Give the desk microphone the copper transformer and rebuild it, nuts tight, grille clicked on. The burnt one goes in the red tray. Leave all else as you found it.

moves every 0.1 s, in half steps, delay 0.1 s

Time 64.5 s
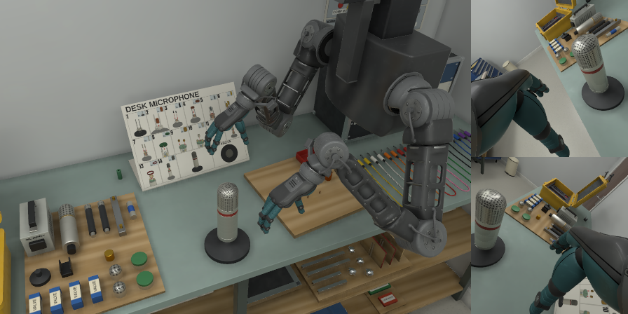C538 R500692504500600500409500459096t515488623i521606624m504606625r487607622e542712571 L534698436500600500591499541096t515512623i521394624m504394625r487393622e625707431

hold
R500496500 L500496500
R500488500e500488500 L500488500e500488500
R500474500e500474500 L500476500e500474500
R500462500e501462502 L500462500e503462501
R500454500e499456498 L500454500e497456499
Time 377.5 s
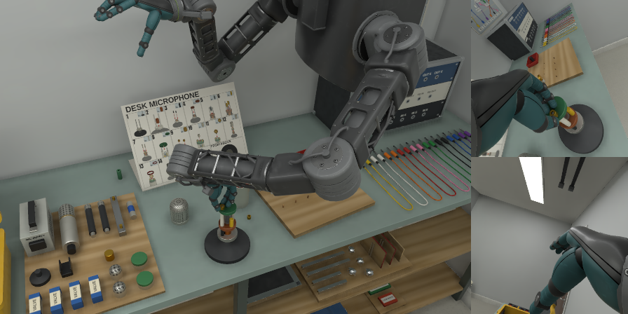C538 R439595478443557440441422481096t515488623i521606624m504606625r487607622e488656572 L495705454500600499444499417019t515470625i525435625m506437625r490459559e554630401

L501500497500384500500
L502500499500386500500t500499500r500500504e592490456
L502500499501394502500
L500500500501404502500
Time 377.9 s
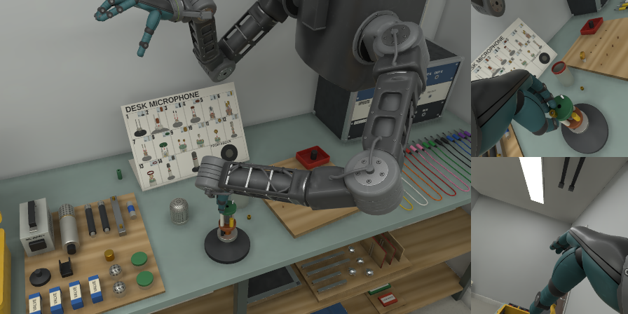C538 R439595478443557440441422481096t515488623i521606624m504606625r487607622e488656572 L495706453501600499510499401018t515470624i524437625m506437625r490460565e568630394

L502500499501410502500
L503500501501414502500e558506490
L501500502501416502500e562536506
L500500504501416502500e568564525
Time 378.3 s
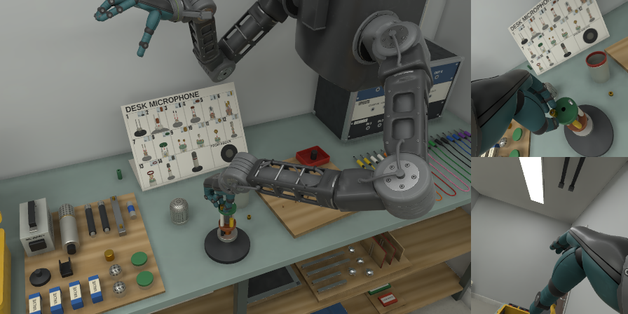C538 R439595478443557440441422481096t515488623i521606624m504606625r487607622e488656572 L495706453501600499566499425017t515469624i524437625m506437625r490460566e581628390

L501500502501412502500e566576539
L502502499499406503500
L499502498499396503500
L497498499499388503500
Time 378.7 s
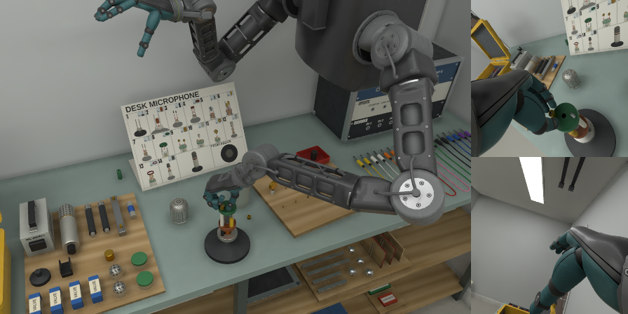C538 R439595478444557440441422481096t515488623i521606624m504606625r487607622e488656572 L496706454500600500597499478017t515469624i524437625m506437625r490460566e593642397

L498498501499382503500
L500500500498382501500
L501500502500382500500e460582608
L501500502499382498500
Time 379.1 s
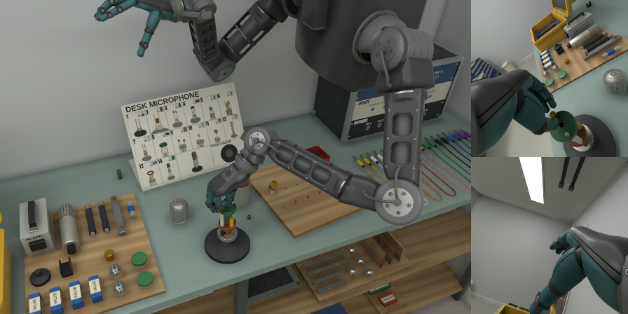C538 R439595478443557440441422481096t515488623i521606624m504606625r487607622e488656572 L495706454499600500584500555017t515469624i524437625m506437625r490460566e593659413

L501500502499384498500
L501502504499390498500e438544612
L501502504499418498500
L499502503497450499500e476520576
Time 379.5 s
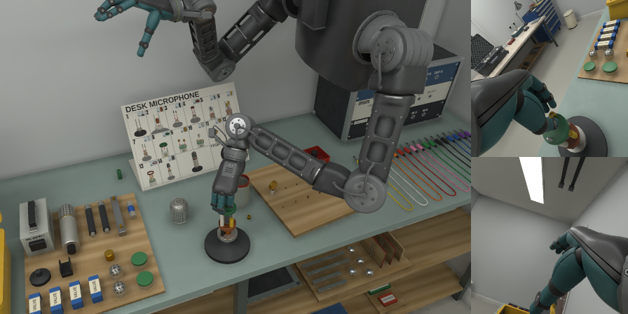C538 R438595478443557440441422481096t515488623i521606624m504606625r487607622e488656572 L495706454499600501517500599017t515469624i524437625m506437625r490460566e581672438

L501504502499476496500
hold
hold
hold
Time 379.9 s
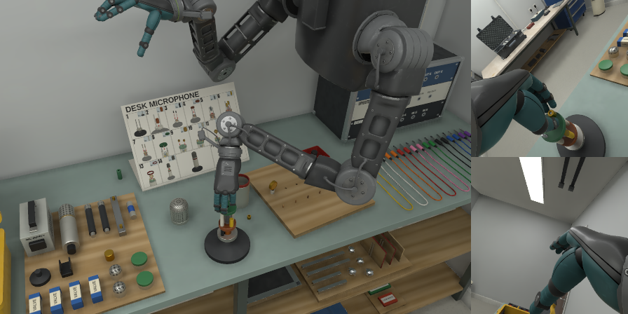C538 R439595478443557440441422481096t515488623i521606624m504606625r487607622e488656572 L495706454500600500506500600017t515469624i524437625m506437625r490460566e580674445

L500500500t500499500m500502500
Lt500495500i500504501m500505500
Lm500505500
Lt500495500i500505500m500506500
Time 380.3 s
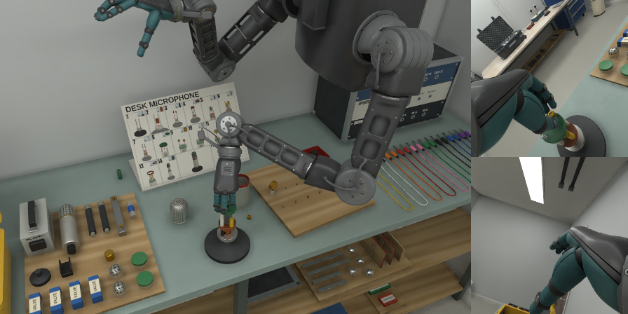C538 R439595478443557440441422481096t515488623i521606624m504606625r487607622e488656572 L495706454500600500506500600012t515467624i524439626m506440626r490460566e580673445

Lt500501500i500507500m500506500
Lt500501500i500506500m500506500
Li500506500m500500499
Lt500495499i499502499m500502499
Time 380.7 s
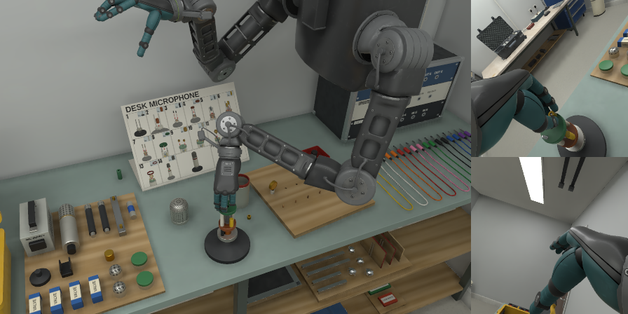C538 R439595478443557440441422481096t515488623i521606624m504606625r487607622e488656572 L495706454500600500506500600007t515467625i524446626m507445626r490460566e580673445

Lt501490497i499502498m500504497r500500499
Li499503498m499506498r500500497
hold
L500500500498528501500r500500497
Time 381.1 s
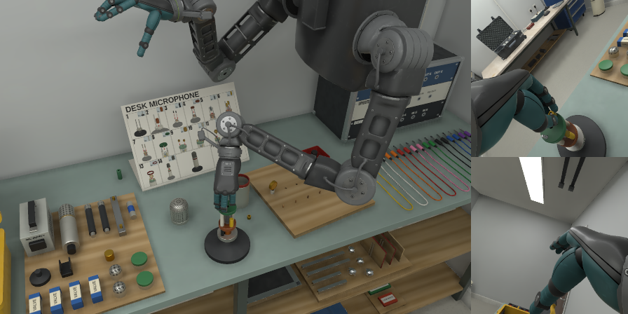C538 R439595478443557440441422481096t515488623i521606624m504606625r487607622e488656572 L495706454500600500506500600004t515464624i524446625m506445626r490460564e580673445

L501500497498570501500t500493498r500500497
L503500497500602500500m500505497
L503500497500612500500i499504498r500499497
L503500497500614500500t498491497r500499497e557442382
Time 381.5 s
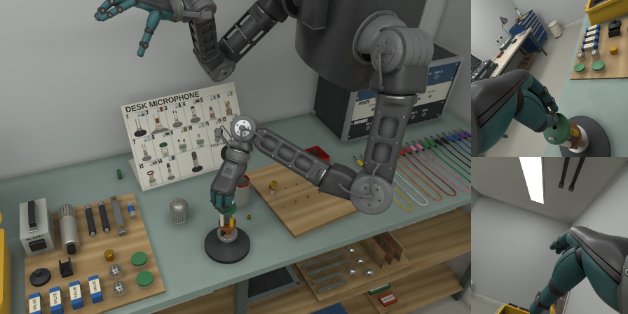C538 R438595478443557440441422481096t515488623i521606624m504606625r487607622e488656572 L495706454500600499562501579003t517465624i524447625m506447625r490459560e590669428

L503500497500614500500t498490497i499505498m500504498
L500500496500614500500t498490497r500499498
L500500496500614500500i498506498r500499498
L500500496502610499500
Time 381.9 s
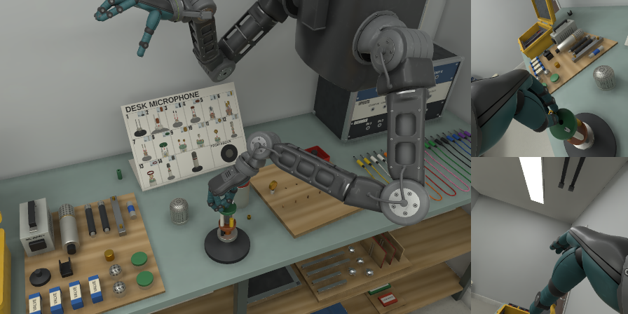C538 R439595478443557440441422481096t515488623i521606624m504606625r487607622e488656572 L496707454500600499598500521002t517464624i524446625m506446625r490458557e596658412

L500500496502602499500m500505498r500499499
L500500496502596499500
L500500496500590500500e457434454
L498500494500586500500
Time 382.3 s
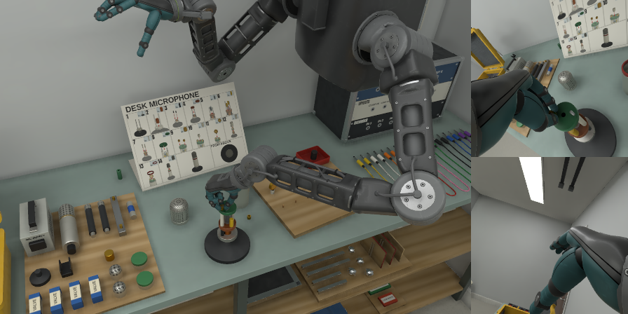C538 R438595478443557440441421481096t515488623i521606624m504606625r487607622e488656572 L495706454500600499588500452003t516463624i524446625m506446625r490457556e594643398

L498500494500586500500t497491497
L498500494501588497500
L498500494499592498500
L497500497500600500500
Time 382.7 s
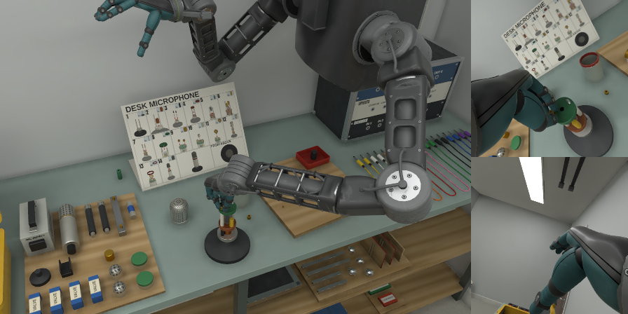C538 R439595478443557440441422481096t515488623i521606624m504606625r487607622e488656571 L495706453500600499538500408003t516463624i524445626m506445626r490457556e581636394

L497500497500608500500
L497498497499614498500
L497498497499614498500
L497500499499614498500e401490544
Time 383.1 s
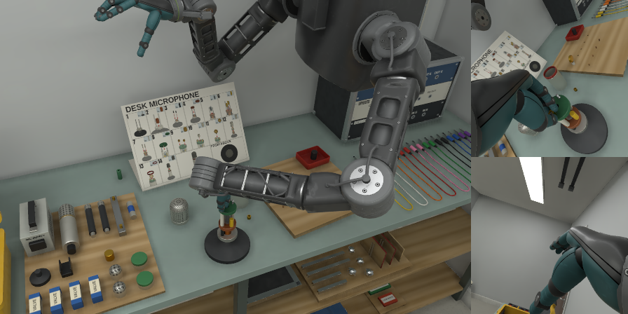C538 R439595478443557440441422481096t515488623i521606624m504606625r487607622e488656571 L495706453499600500473500404003t515463624i524445625m506445626r490457556e568638399

L497500499497608499500e408476540
L497498499497572499500
hold
Lt497492497m500507496
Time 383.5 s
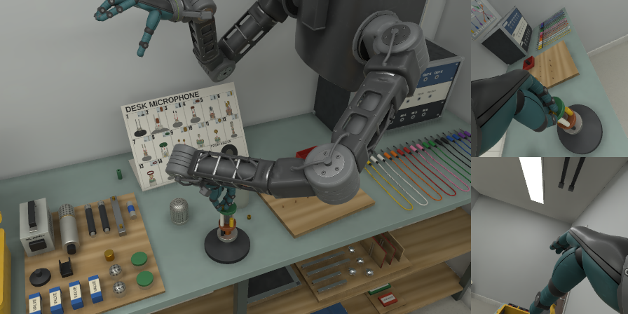C538 R439595478443557440441422481096t515488623i521606624m504606625r487607622e488656571 L495706454500600500423500437003t515463624i524446625m506445626r490457556e551635406

Lt497495498i499504498m500506497
hold
Lt499497499i500502499m500503498
L497498499500496500500t501499500i500500501m499500500
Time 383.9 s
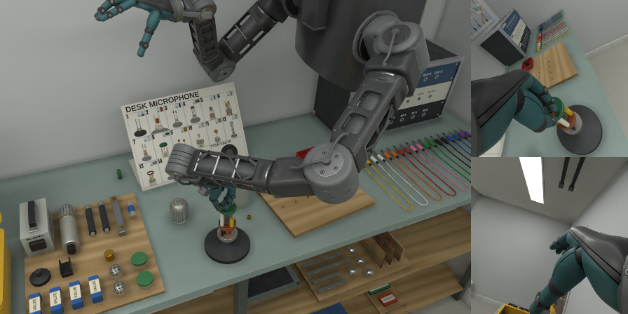C538 R439595478443557440441422481096t515488623i521606624m504606625r487607622e488656572 L495706454500600500423500437004t514464624i524446625m507445626r490457556e551635407

L497498499500492500500t501502500i500498500m500498500
L498498501500490500500t501504500i500496500m500496500
L500498500500470500500t500506500i500492499m500493499r500501502
L500498500500434500500t500503500i500492499m500493499r500501505
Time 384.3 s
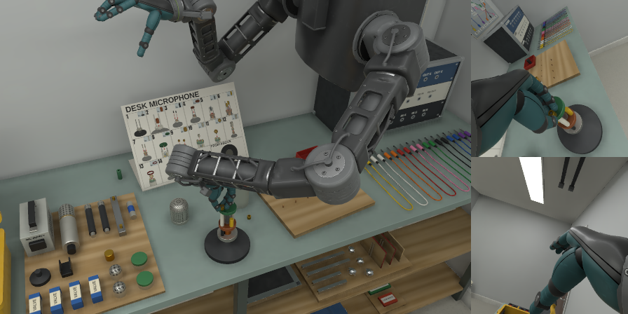C538 R439595478443557440441422481096t515488623i521606624m504606625r487607622e488656572 L495706454500600500427500432010t515467624i524443625m506441626r490457556e552635406

L502498499500406500500i499493500m500496500r500501505
L502500499501394502500i500498500m500499500r500501506e588500456
L503500501501392502500i500501500m500501500r500501505
L502500499501392502500i500502500r500501504
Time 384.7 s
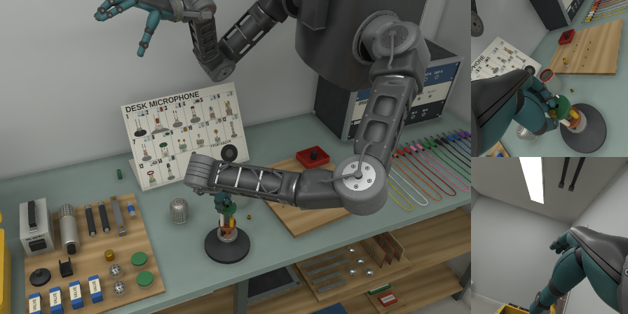C538 R439595478443557440441422481096t515488623i521606624m504606625r487607622e488656572 L495706453500600499482499402018t515469624i524435625m506436625r490459563e564636400

L502500499503394501500
L501500502503398501500
L501500502501402502500e573514495
L501500504501404502500e578548519
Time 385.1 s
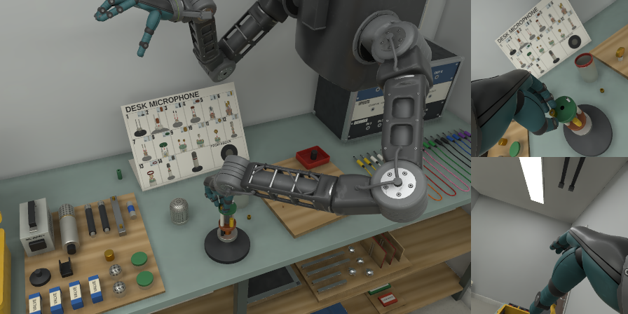C538 R439595478443557440441422481096t515488623i521606624m504606625r487607622e488656572 L495706453500600499559499419017t515469624i524437625m506437625r490459565e584636393

L501500504501406502500e579574545
L502500499501404502500
L499500498499402503500e549570560
L499500498498398501500
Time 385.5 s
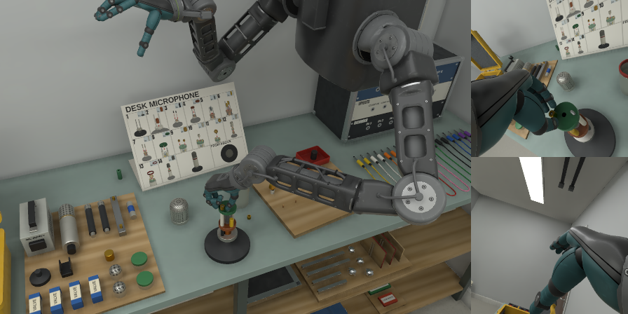C538 R439595478443557440441422481096t515488623i521606624m504606625r487607622e488656572 L496706453500600500594500465017t515469624i524437625m506437625r490459565e595646400

L501500502500394500500
L501500502499392503500
L501500502498390501500
L501500502498390501500
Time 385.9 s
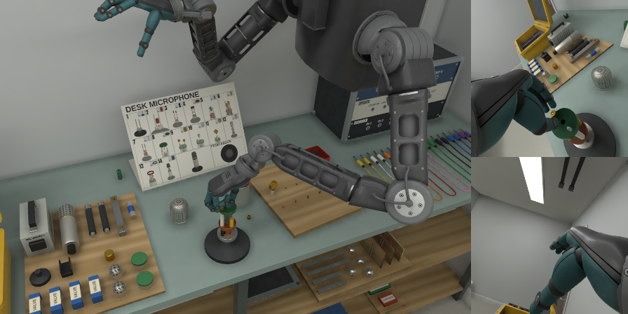C538 R439595478443557440441422481096t515488623i521606624m504606625r487607622e488656572 L496706454500600501593500536017t515469624i524437625m506437625r490459565e600661416

L501500502498392501500e454556614
L501500502497414499500
L501502502499442498500
L501504502499470498500
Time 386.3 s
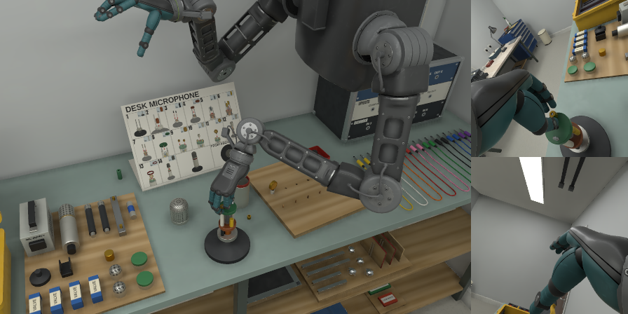C538 R438595478443557440441422481096t515488623i521606624m504606625r487607622e488656571 L496706454499600500549500587017t515469624i524437625m506437625r490459565e592674440

hold
L501500502
hold
hold
Lt500497500i500504500m500505500
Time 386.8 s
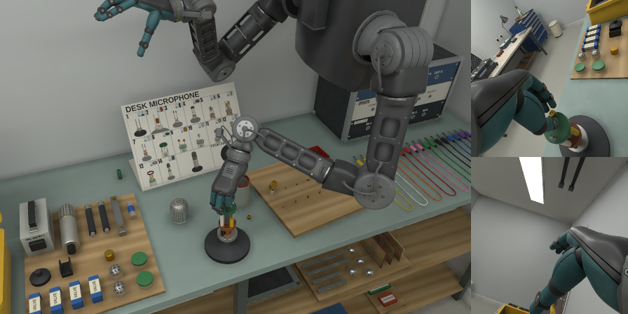C538 R439595478443557440441422481096t515488623i521606624m504606625r487607622e488656572 L496706454500600500544500590017t515469624i524437625m506437625r490459565e591674442

hold
Li500504500m500505500
Lt500497500i500504500m500505500
Li500504500m500505500
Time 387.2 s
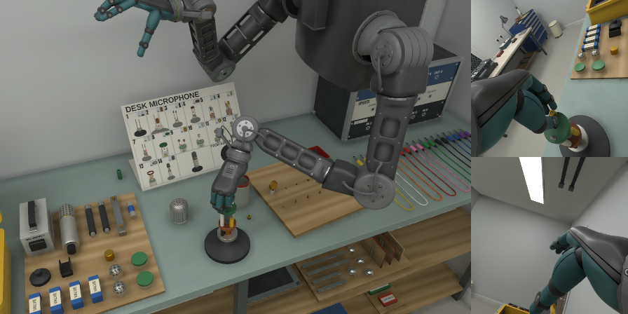C538 R439595478443557440441422481096t515488623i521606624m504606625r487607622e488656572 L496706454500600500545500590009t515466624i524441625m506442625r490459565e591674442

Lt500497500i500504500m500505500
Lt500502500i500499500m500505500
Lt501497499i499501499m500501499
Lt501492498i499503499m500502498r500500498
Lt501493498r500500497
L500500500500516500500
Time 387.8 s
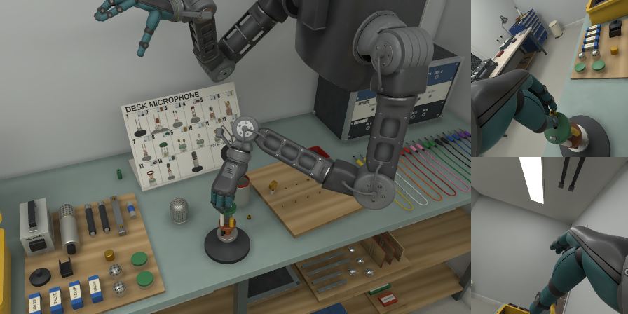C538 R439595478443557440441422481096t515488623i521606624m504606625r487607622e488656572 L496706454500600500545500590006t515465624i523443625m506446625r490459565e591674442

L499500498500558500500t501494498i499504498m499503498r500500497
L499500496500594500500i499505498m499504498r500500497e546460397
L499500496500610500500t501493498
L497500499500614500500t500491498r500499497
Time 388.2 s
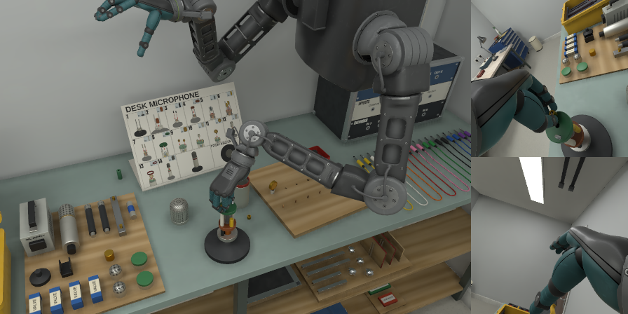C538 R439595478443557440441422481096t515488623i521606624m504606625r487607622e488656572 L496707454500600500572500569004t515464624i523443625m506447624r490459561e596670432

L500500500500614500500t500490497i499506498m500501500
L499500498500612500500t499490497r500499497e497412392
L497500499502606499500i499507498
L497500499502602499500r500499498
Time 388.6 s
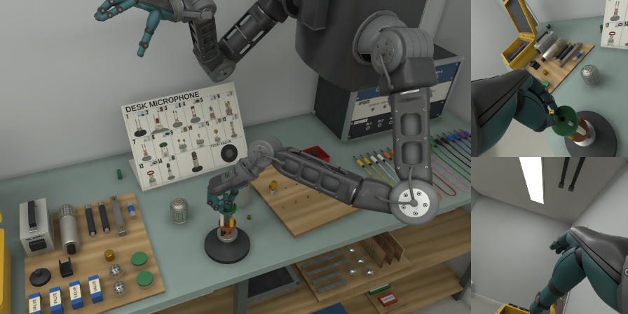C538 R439595478443557440441421481096t515488623i521606624m504606625r487607622e488656572 L496707454500600499600500498002t516463624i524443625m505448624r490458558e600656409

L497500499502596499500
L498500501502594499500e445442457
L498500501502594499500e431444465
L497500499502596499500
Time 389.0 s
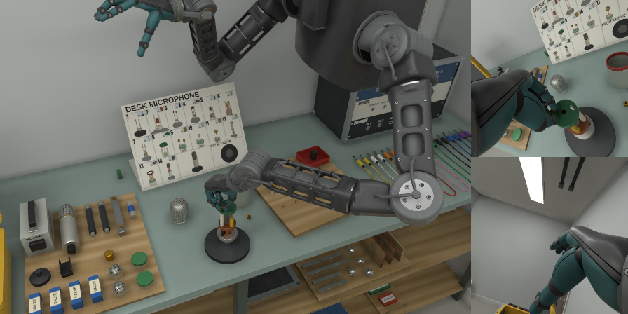C538 R439595478443557440441421481096t515488623i521606624m504606625r487607622e488656572 L495707453500600499576499435002t515463624i524444625m505448624r490457556e591642397

L497500499502598499500
L498500501502606499500
L498498501499612498500
L498500501499614498500
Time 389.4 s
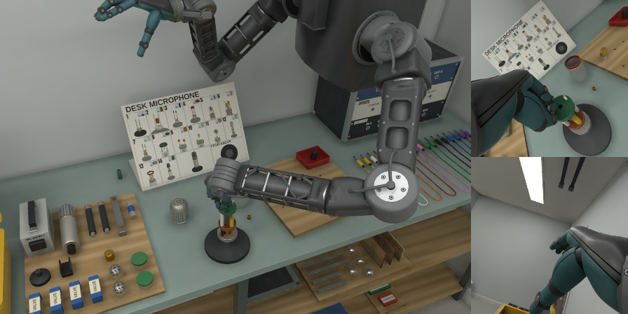C538 R439595478443557440441421481096t515488623i521606624m504606625r487607622e488656571 L495706453500600500508500400002t515462624i524444625m505448624r490457556e572639398

L499500503499614498500i498508497m501502499r500499500e400494541
L499500503499614498500
L500500500499600498500
L500500500499560498500
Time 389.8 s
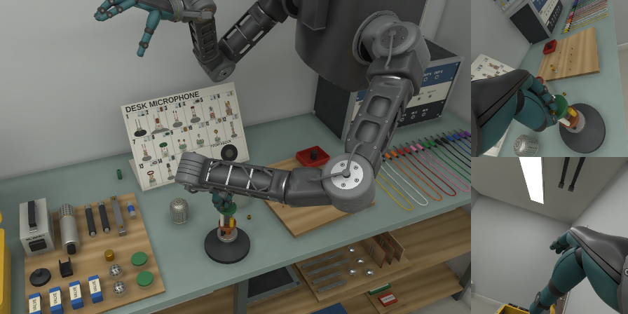C538 R438595478443557440441421481096t515488623i521606624m504606625r487607622e488656571 L495706454500600500442500418002t515463624i524444625m506448624r490457556e557638404

hold
L501500497498504501500
Lt499491497m500501500
Lt499492497i498507497
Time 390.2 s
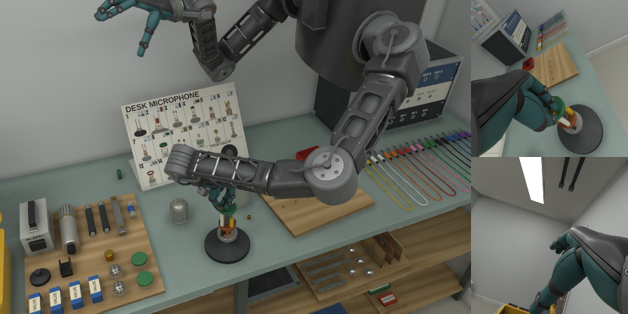C538 R439595478443557440441422481096t515488623i521606624m504606625r487607622e488656571 L495706454500600500423500437002t515463624i524444625m506448624r490456556e552638408

L502498499500496500500t500496499i499503499
L502498499500494500500t500501500i500499500m500499500
L500498500500492500500t500503500i500498500m500497500
L500498500500490500500t500504500i500496500m500495500
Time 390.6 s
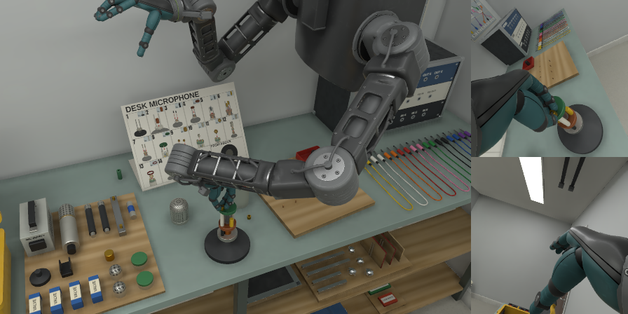C538 R438595478443557440441422481096t515488623i521606624m504606625r487607622e488656572 L495706454500600500424500435003t515464624i524443625m506448625r490456556e552638408

L502498499500462500500t500506500i500494500m500490500r500502503
L501498497500426500500t500503500m500489500r500501505
L501500497500400500500i500498500m500493501r500501505e577504460
L500500500500394500500m500499501r500501505
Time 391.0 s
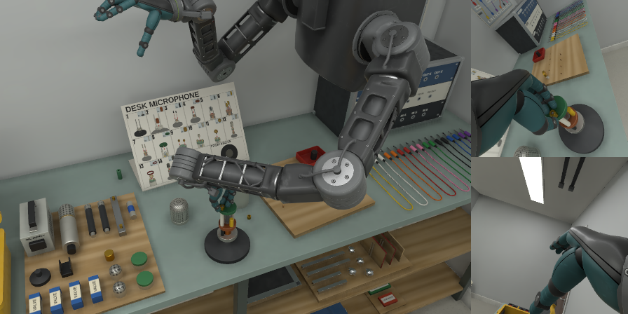C538 R438595478443557440441422481096t515488623i521606624m504606625r487607622e488656572 L495706454500600500443500418016t515469624i524437626m506438625r490458559e558639405

L500498500500392500500r500501504
L502500499501392502500t500500501r500502504
L502500499501394502500
L501500502501396502500
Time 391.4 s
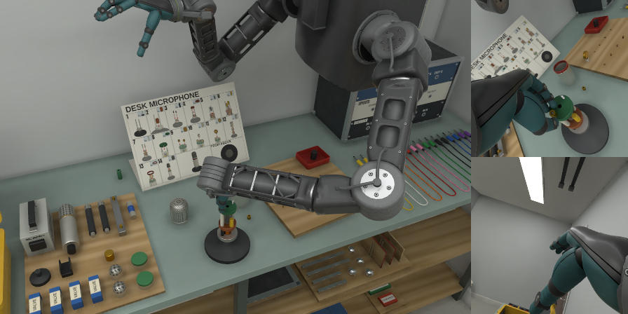C538 R439595478443557440441422481096t515488623i521606624m504606625r487607622e488656572 L495706453501600499515499401017t515469624i524437625m506437626r490459564e575639397

L500498504501400502500r500500501e579524504
L501500504501402504500e582556530
L503502501501404502500e572562543
L500500500501402502500
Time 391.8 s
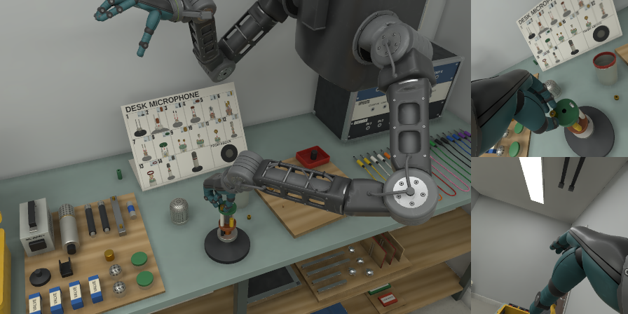C538 R439595478443557440441422481096t515488623i521606624m504606625r487607622e488656572 L495706454501600500580499440017t515469625i524437625m506437626r490460566e594646400

L497498499499402503500
L500500500499398503500
L500500500498394501500
L498498501498390501500
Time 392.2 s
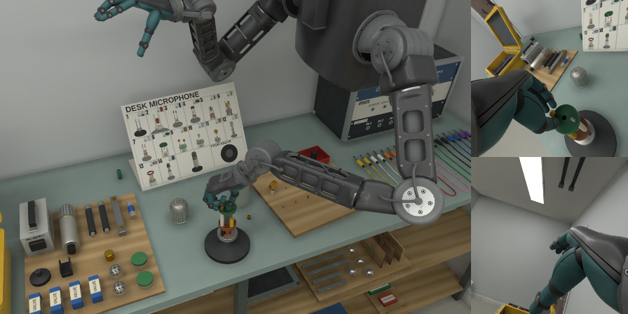C538 R439595478443557440441422481096t515488623i521606624m504606625r487607622e488656572 L496706454501600500600499495017t515469625i524437625m506437626r490460566e600655408

L499498503498390501500
L501500502498390501500
L501500502498398501500e453550612
L501502504497422499500
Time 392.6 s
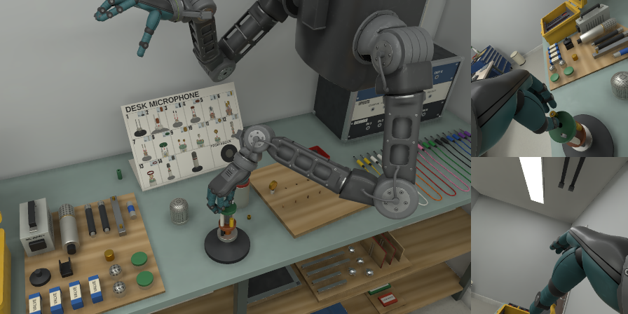C538 R439595478443557440441422481096t515488623i521606624m504606625r487607622e488656572 L496706454500600501576499565017t515469625i524437625m506437626r490460566e597670431

L499502503497450499500
L500502500497476499500
hold
hold
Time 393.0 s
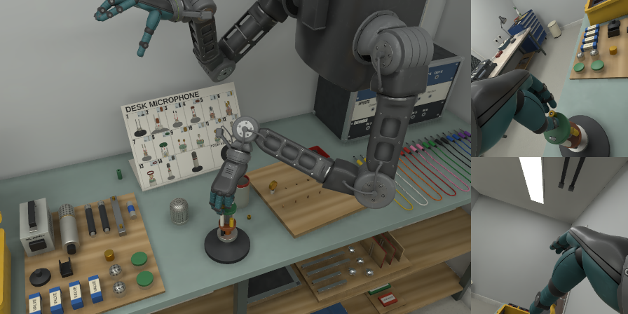C538 R438595478443557440441422481096t515488623i521606624m504606625r487607622e488656572 L496707454500600500544500590017t515469625i524437625m506437626r490460566e591674444

Lt500498500i500502500m500502500
Lt500494500i500505500m500505500
Li500505500m500506500
Lt500494500i500506500m500506500
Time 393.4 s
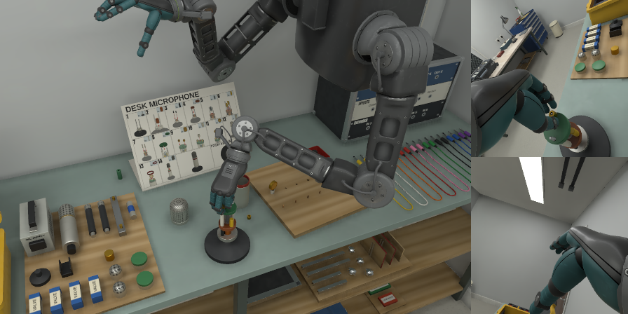C538 R439595478443557440441422481096t515488623i521606624m504606625r487607622e488656572 L496707454500600499544501590013t515467625i524439626m506439626r490460566e591674444

Lt500500499i500506500m500506500
Lt500500499i500506500m500506500
Lt500495499i499502499m500501499
Lt501489497i499502498m500501498r500500499
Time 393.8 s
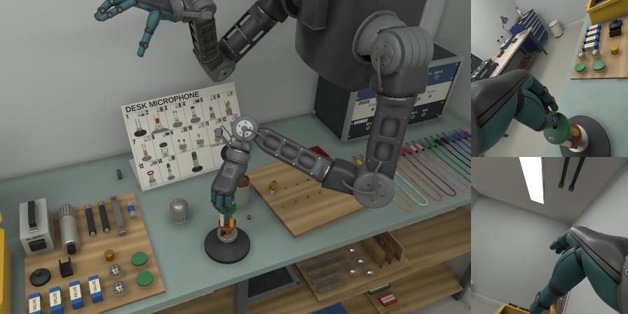C538 R439595478443557440441422481096t515488623i521606624m504606625r487607622e488656572 L496706454500600499544501590006t515466625i525445626m506446626r490460566e591674444

Lt501485496i498503498m500503497r500500497
Lt501484495i498505498m500505497
Lt501486496i498506498r500500497
L499500498500528500500i499507498m499505498r500500497
